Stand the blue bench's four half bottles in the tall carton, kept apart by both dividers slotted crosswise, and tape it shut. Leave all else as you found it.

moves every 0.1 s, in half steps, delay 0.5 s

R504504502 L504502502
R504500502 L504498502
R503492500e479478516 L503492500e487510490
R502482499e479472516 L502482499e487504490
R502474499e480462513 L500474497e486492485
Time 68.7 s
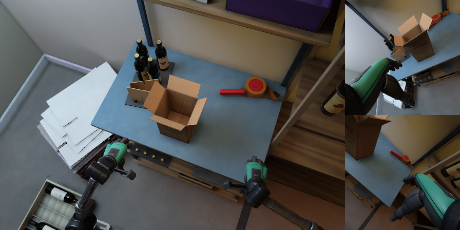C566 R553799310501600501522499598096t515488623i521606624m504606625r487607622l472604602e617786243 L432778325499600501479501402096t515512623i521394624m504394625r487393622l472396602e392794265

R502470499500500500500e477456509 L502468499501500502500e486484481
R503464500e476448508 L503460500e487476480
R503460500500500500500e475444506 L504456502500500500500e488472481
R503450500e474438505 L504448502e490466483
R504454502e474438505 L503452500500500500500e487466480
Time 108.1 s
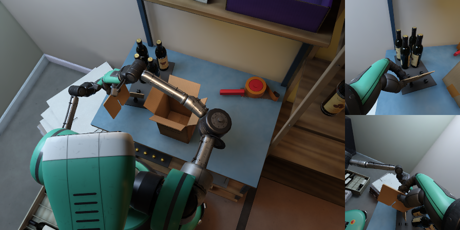C566 R418761389484598486415493552000t517541624i526553625m509553624r490542556l478542551e516737342 L405818422555583489478501402000t514461624i523449625m508446625r490458556l478458551e352792323

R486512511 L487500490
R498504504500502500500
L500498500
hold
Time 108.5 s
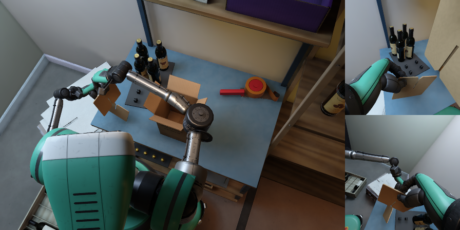C566 R403773397484598487416494553000t517541624i526553625m509553624r490542556l478542551e502735346 L391819411551583477457501410000t514459623i522447626m504447624r490457556l478458551e344787319

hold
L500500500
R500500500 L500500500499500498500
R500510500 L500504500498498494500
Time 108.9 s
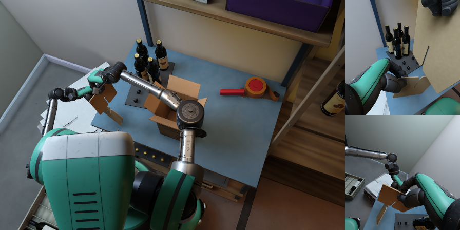C566 R399776400484598488416493555000t517541624i526553625m509553624r490542556l478542551e497732347 L387820408548583472450500414000t515460623i524448625m504447624r490457556l478458551e342786318

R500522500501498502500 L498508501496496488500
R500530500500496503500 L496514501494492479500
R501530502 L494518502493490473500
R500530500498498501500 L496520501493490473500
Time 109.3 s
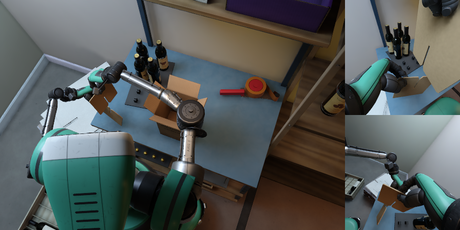C566 R399776400484598488417493555000t517541624i526553625m509553624r490542556l478542551e497732347 L386820408548583472450500414000t515460623i524448625m504447624r490457556l478458551e342786319

R500530500498498501500 L496520501493490478500
R503528500498496501500 L497522500495492484500
R503524500 L498526501497496490500
R500514500 L500528500
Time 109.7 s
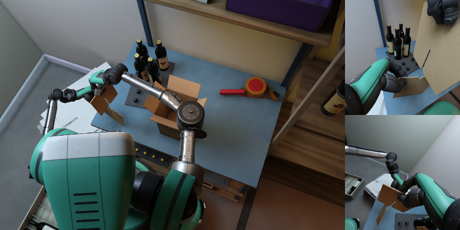C566 R399780400483598488416492554000t517541624i526553625m509553624r490542556l478542551e497735347 L386821408556578471452502412000t515460623i524448625m504447624r490457556l478458551e344787318

L500526500t506475488i495515493
L499516498
hold
hold
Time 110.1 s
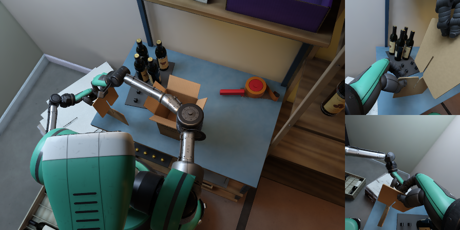C566 R399786400483598486415492552000t517541624i526553625m509553624r490542556l478542551e496739346 L386825408570566472459505409000t515460623i524448625m504447624r490457556l478458551e348790318

R500500500t505527487i495488494
hold
hold
hold
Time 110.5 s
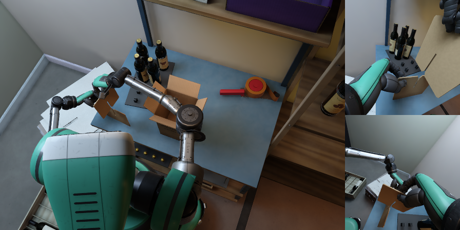C566 R399788400483598486415492552000t517541624i526553625m509553624r490542556l478542551e496740346 L386830408571564472459506409000t514459623i517447625m504447624r490457556l478458551e349791319

R499504506497498502500 Lt506476489i503517493m501511495
R501510512495496504500
R501514514495496504500
R501514514495496504500
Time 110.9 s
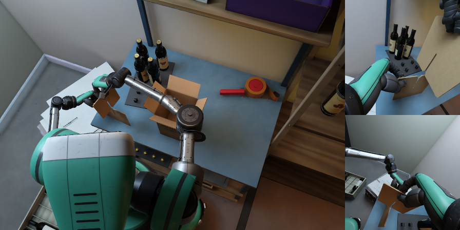C566 R399788400483598486415492552000t517541624i524554625m509552624r490542556l478542551e496740346 L386830408571564472459506409000t513459623i517447625m504447624r490457556l478458551e349791319

R500518507
R500522503
R500526500
R500528500 Lt505476489i502517492
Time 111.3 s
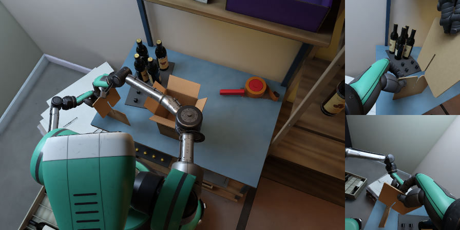C566 R399789401482597484414492551000t517541624i524554625m509552624r490542556l478542551e495742346 L386830408571564473459506409000t513459623i516447625m505448625r490457556l478458551e349791319

R500532500
R498536501t504526488i496486494e493510498 Lt504476489i500516493
R500536500 Li495511495m500511494
R500532500 Lt502474488i494509496
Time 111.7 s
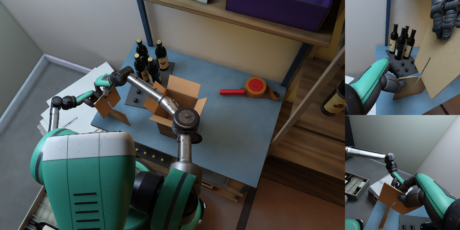C566 R399793403481596481413492549000t517541624i524554625m509552624r490542556l478542551e492745346 L386830408571564472459506409000t514459623i517448625m505448625r490457556l478458551e349791319

R499520498
Lt503475489i496512495
hold
Li496513494
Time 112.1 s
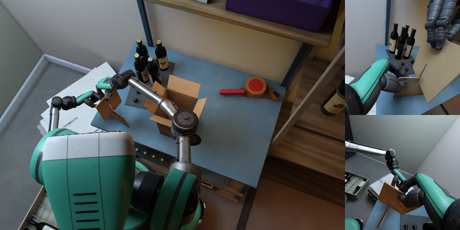C566 R399800403481596481413492549000t517541624i524554625m509552624r490542556l478542551e491747345 L386830408571565472459506409000t515460624i527450625m505447625r490457556l478458551e349791318

hold
Lt504476489i498515493m500512493
R500502500
R499508498500498500500
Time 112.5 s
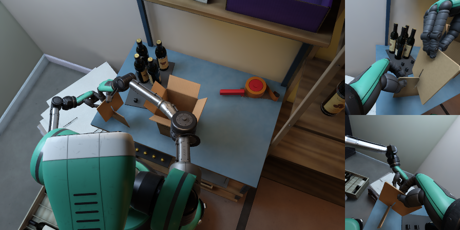C566 R399804402481596481413492549000t517541624i523554626m509552624r490542556l478542551e490749344 L386830408571565472459506409000t515460623i524448625m505447625r490457556l478458551e349791318

R498516494502496499500t503526488i498485494 Li493509495
R498522491502494499500
R498522491502494499500
R499522496i496488495m496488493 Li496513495m498513493
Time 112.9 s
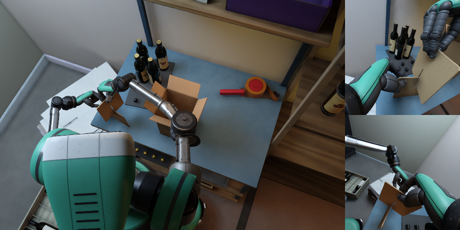C566 R399804402481596482413492549000t517541624i523554626m509552624r490542556l478542551e490749344 L386830408571565472459506409000t514459623i523448625m505447625r490457556l478458551e349791318

R499520498
R500520500
R499520498 Lt506476489i498514494m503512494
R499522498
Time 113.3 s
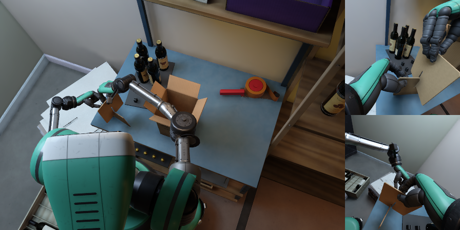C566 R399807401482597482412492547000t517541624i525554626m509552624r490542556l478542551e490751344 L386830408571565472459506409000t515460624i524448625m507446625r490457556l478458551e349791318

R499520498
Li494511495
Rm497489494
R500500500 Lt503474488i495512494
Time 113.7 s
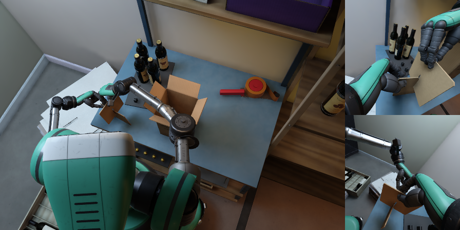C566 R399811400482597482411492545000t517541624i525554626m508552624r490542556l478542551e489753343 L386830408571565472459506409000t513460624i522449625m501447625r490457556l478458551e349791318

Li497514493m500512493
R498502501m499490495
R501510502 L502502503
R504522502 L502502506
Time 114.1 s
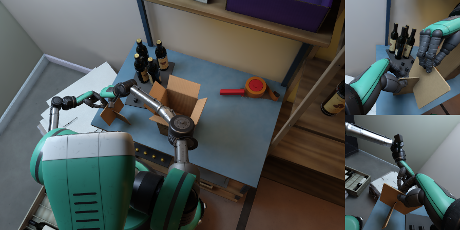C566 R398814400482597482411492545000t517541624i525554626m508552624r490542556l478542551e488755342 L386830408571565472459506409000t515460624i526449625m505447625r490457556l478458551e349791318

R505528504498500501500 L503502508
R504528505t503526488m498489494 L503502508
R502526503498498501500 L503502508
R504524502 L502502506
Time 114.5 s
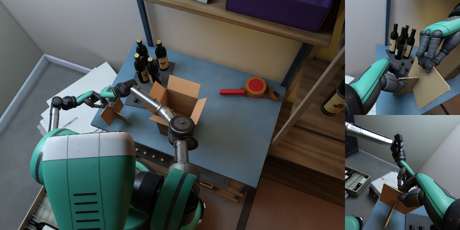C566 R398815400482597482411492546000t516541624i525554626m507552624r490542556l478542551e488755342 L386830408571565472459506409000t514460624i525449625m504447625r490457556l478458551e349791318

R504516502m497488494 L502502503
hold
hold
hold
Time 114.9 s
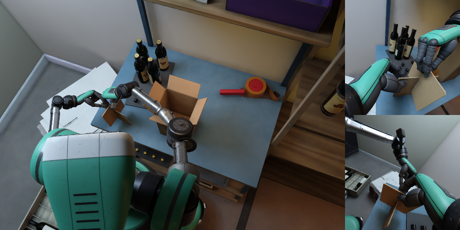C566 R399819401482596481411492545000t516541624i525554626m508553624r490542556l478542551e486757341 L387830409571565472459506409000t515460624i525449625m504448625r490457556l478458551e350791320

R499500498t502513495i498493498m499494497 Lt505475489i494515493
Rt501500500i500499500m501500500
R499500498t500499500i500501500m500501500
R498500497t500499500i500502500m500502500
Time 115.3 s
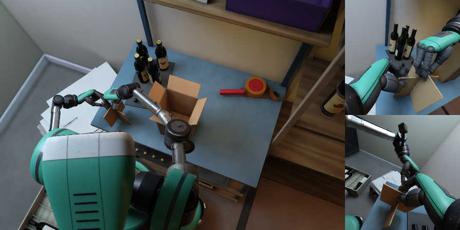C566 R400823401481596481411492545000t516541624i525554626m507553625r490542556l478542551e484759340 L387830410571565472459506409000t515460624i525449625m504448625r490457556l478458551e350791320

R495500494t500499500m500502500
R493500488t500498500i500503500m500503500
R492500486t499493500i499507499m500506500r500500503l500499503
R492500483t499503500i499497499m498497500r500498510l501497509 Lt504474488i493515492
R492500486i499493499e508494501
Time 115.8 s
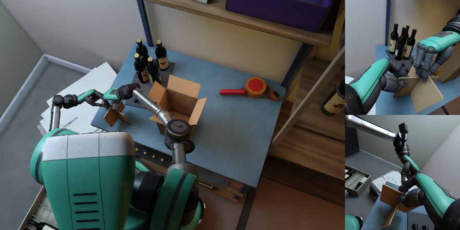C566 R399823401482596481411492545000t516539624i525555626m508554625r490542556l478542551e484759340 L387830410571565472459506409000t515461624i526450625m504448625r490457556l478458551e350791320

R493500488i500494500m499495500
R495498494t500505500i500495500m500495500
R498502497t501510496i499496498m500496498r500500499l500501500
R499500498t502520492i497490496m499491496r500500497l500500498
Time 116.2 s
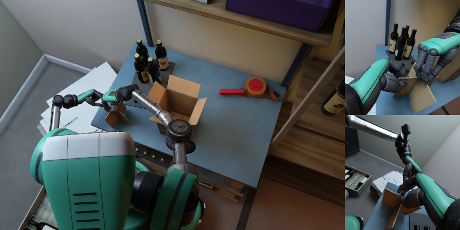C566 R398823399481596481411492545007t516536624i524559626m508558625r490542557l478541551e485759340 L387830410571565472459506409000t515461624i526450625m504448625r490457556l478458551e350791320

R498500497t503528487i496486494m499487493l501500497
Rt502518492i498490496m499491496r500500497l501501497
Rt501508497i499494498m502497499r500500497l501501497
Rt500497500i500498499m503504501r500500497
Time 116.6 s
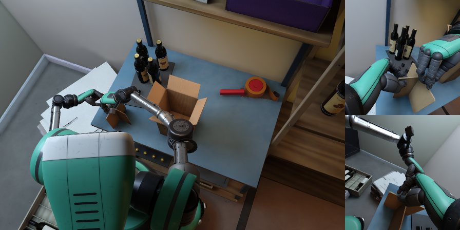C566 R397823396482596481411492545000t515541625i524553626m506553625r490541566l479539559e487758341 L387830410571565472459506409000t514460624i522448625m504448625r490457556l478458551e350791320

Rm501503501r500500497l500500498
Rt499498500i499498499
Rt499495501i500502500m500506502r499500500
R501500502t499487501i500509501m500512502r500500503l501499502
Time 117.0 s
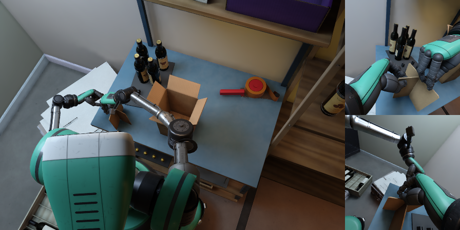C566 R397823396481596481411492545000t515549622i524552626m503547623r490540563l479539557e487759341 L387830410571565472459506409000t514460624i522448625m504448625r490457556l478458551e350791320

Rt498482501i501512501m500515502r500500504l500499505
Ri500511500m500512501
Ri499506499m500506500r500500502
Ri499502499r500500502l500500502
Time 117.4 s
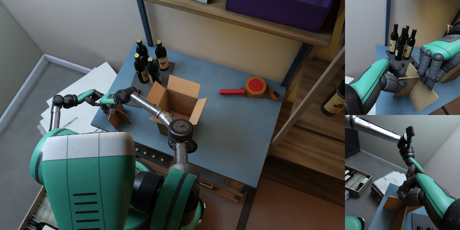C566 R397823395481596481411492545000t516546622i525553626m506549624r490540559l479540554e487759340 L387830410571565472459506409000t514460624i522448625m504448625r490457556l478458551e350791320

Rr500500502
Rr500500502
R503500500t501501501i500499500
hold
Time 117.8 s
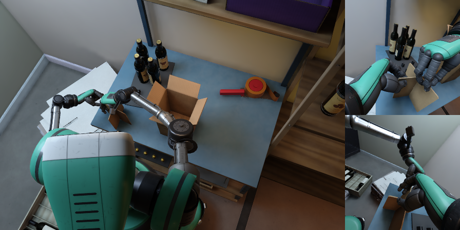C566 R397823396481596481411492545019t515530624i525564626m506564626r490540563l479539558e487759340 L387830410571565472459506409000t514460624i522448625m504448625r490457556l478458551e350791320

R503500500
R503500500
R503506500
R501516502
R500524500
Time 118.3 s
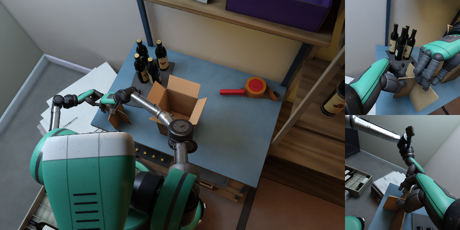C566 R397823396481596481411492545024t514527624i524566625m506566626r490540566l478539560e487759340 L387830410571565472459506409000t514460624i522448625m504448625r490457556l478458551e350791320

R500526500
R498522501
R498518501t500503500i500497500m501497500
R498510501t500505500i500495500m501495500
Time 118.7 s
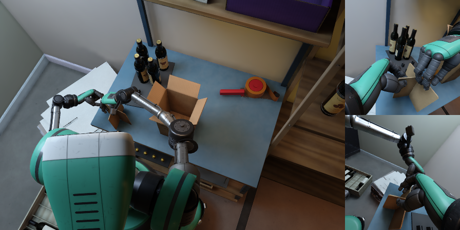C566 R398823396481596481411492545022t515528625i524565625m506566626r490540566l478539560e488759340 L387830410571565472459506409000t514460624i522448625m504448625r490457556l478458551e350791320

R500504503500502500500t500505500i500495500m500494500
R497500502t500505500i500495500m500494500
R494500502t500505500i500495500m500494500
R494500502500502500500t500505500i500495500m500494500
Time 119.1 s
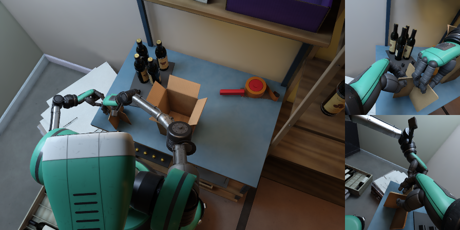C566 R398828396481596481411492545022t515528625i524565625m506566626r490540566l478539560e485761339 L387830410571565472459506409000t514460624i522448625m504448625r490457556l478458551e350791320

R494498502t500505500i500494500m500494500
R495500504t500505500i500494500m500495500
R497500502t500501499i499497499m500498499
R498500501t501512496i498495498m499495497r500500499l501500499 Lt504475489i497517492
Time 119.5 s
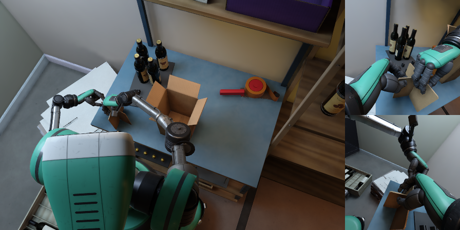C566 R397830396481596481411492545011t515534625i524560625m506560626r490540566l478539560e484762339 L387830410571565472459506409000t514460624i522448625m504448625r490457556l478458551e350791320

Rt502523490i497491495m499491494r500500497l501500497
Rt503529486i497488494m499488493
Rt503527487r500500497l501500497
Rt503527487i497486494m498487493r500500497l501500497
